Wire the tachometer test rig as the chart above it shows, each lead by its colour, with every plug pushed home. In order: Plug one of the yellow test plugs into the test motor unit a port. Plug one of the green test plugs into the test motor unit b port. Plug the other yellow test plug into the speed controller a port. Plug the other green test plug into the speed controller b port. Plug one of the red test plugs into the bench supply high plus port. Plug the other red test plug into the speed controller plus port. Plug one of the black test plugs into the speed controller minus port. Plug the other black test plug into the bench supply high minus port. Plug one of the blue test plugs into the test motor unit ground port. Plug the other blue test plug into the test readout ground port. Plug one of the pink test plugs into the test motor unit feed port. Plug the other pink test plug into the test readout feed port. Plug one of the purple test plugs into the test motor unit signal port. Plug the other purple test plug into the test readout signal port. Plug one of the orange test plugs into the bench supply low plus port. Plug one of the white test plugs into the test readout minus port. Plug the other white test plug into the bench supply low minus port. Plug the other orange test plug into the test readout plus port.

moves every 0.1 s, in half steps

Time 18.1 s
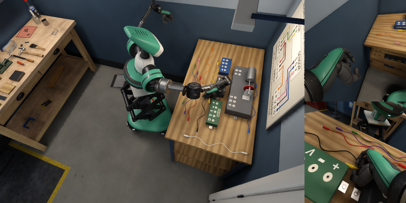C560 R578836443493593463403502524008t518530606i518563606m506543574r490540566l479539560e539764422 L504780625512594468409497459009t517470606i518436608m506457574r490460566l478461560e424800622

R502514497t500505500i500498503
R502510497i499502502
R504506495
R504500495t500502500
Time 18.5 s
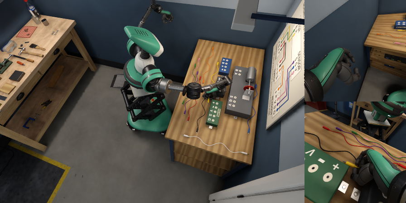C560 R578836443493593463403502524003t518535606i518563606m506543574r490540566l479539560e539764422 L504780625512594468409497459009t517470606i518436608m506457574r490460566l478461560e424800623

R502488497
R502476497t500502500
R501458498
R500448500t500502500e492472497
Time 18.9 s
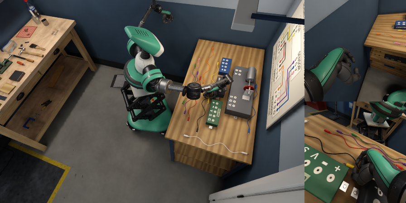C560 R578829442493593463403503524002t518537606i518564608m506543574r490540566l479539560e538763421 L505780625512594468409497459009t517470606i518436608m506457574r490460566l478461560e424800623

R499448502500498500500
R500456500
R500474500500500500500
hold
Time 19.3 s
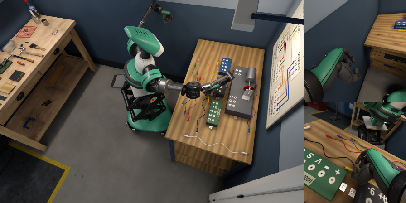C560 R578822443494593463403503523001t518538606i518564608m506543574r490540566l479539560e537758420 L505780625512594468409497459009t517470606i518436608m506457574r490460566l478461560e424800622

Rt500497499i500498499l500500499
Rt500500498i501496498m500500498r500500498l500500498
Rt500501500i501495500m500500501r500500499l501500500
Rm500500501r500500501
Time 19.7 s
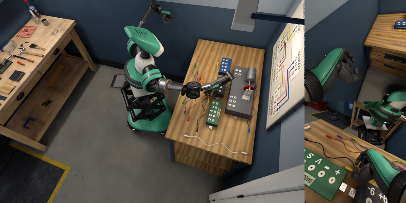C560 R578822443494593463403503523000t518538605i518561607m506543574r490540565l479539559e537758420 L505780625512594468409497459009t517470606i518436608m506457574r490460566l478461560e424800622

Ri500497501r500500501l500500501
Ri500496501
Ri500495500
Rt500501500i501495500
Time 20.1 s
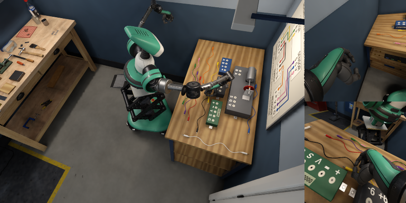C560 R578822443494593463403503523000t518539606i519556608m506543574r490540566l478539560e537758420 L505780625512594468409497459009t517470606i518436608m506457574r490460566l478461560e424800622

Rt500495500i500503499
Rt500491501i499509500
Rt500491500
hold
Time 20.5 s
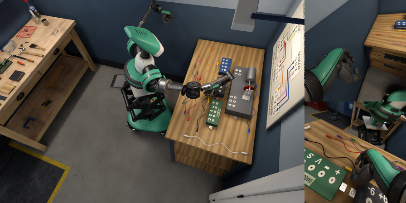C560 R578822443494593463403503523006t518532607i518563608m506543574r490540566l478539560e537758420 L505780625512594468409497459009t517470606i518436608m506457574r490460566l478461560e424800622

hold
hold
R502500501
R507498508
R511498515
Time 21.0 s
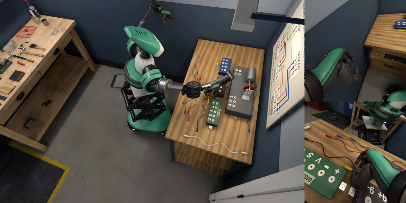C560 R579822443494593463403503524009t518530606i518564608m506543574r490540566l478539560e537759421 L505780625512594468409497459009t517470606i518436608m506457574r490460566l478461560e424800622

R517496525
R520496527
R520496524500498500500
R516498519
